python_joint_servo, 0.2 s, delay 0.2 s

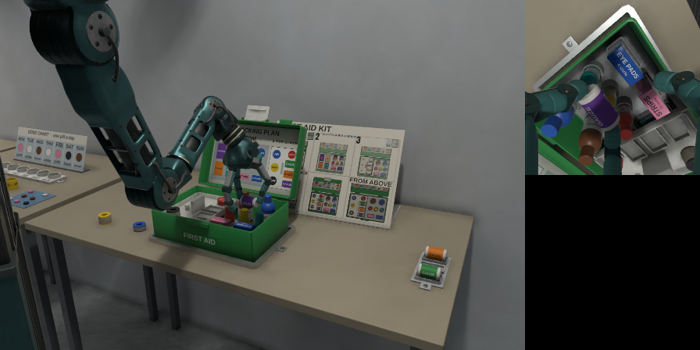R joints -38 18 105 -41 -103 -126, 446 186 950, 3 -3 -100, -84 55 -4, 68, tips 0 -37 153, 46 27 153, -32 18 154. Torso joints 745. Base. Camera 9 -805 1391, 42 85 -33, 89 -45 -3
arm.servo_j([-0.660, 0.315, 1.827, -0.716, -1.789, -2.196])
arm.gripper.move(0.068)
arm.move_thumb(0.000, -0.037, 0.153)
arm.move_index(0.046, 0.027, 0.153)
arm.move_middle(-0.032, 0.018, 0.154)
torso.move(0.745)
base.move(0.000, 0.000, 0.000)

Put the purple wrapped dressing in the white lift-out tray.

arm.servo_j([-0.986, 0.294, 1.876, -0.826, -1.955, -2.087])
arm.gripper.move(0.064)
arm.move_thumb(0.000, -0.035, 0.153)
arm.move_middle(-0.030, 0.017, 0.153)
